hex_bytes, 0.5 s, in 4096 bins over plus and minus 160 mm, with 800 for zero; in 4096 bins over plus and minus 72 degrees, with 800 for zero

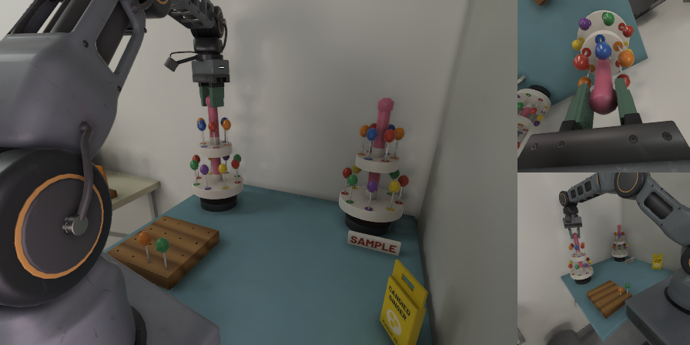R -126 78 738, 0 100 0, -70 0 72, 31. Base. Camera 385, 0 36 93, 100 1 0

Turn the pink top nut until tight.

8008078017FD80086081F800800800
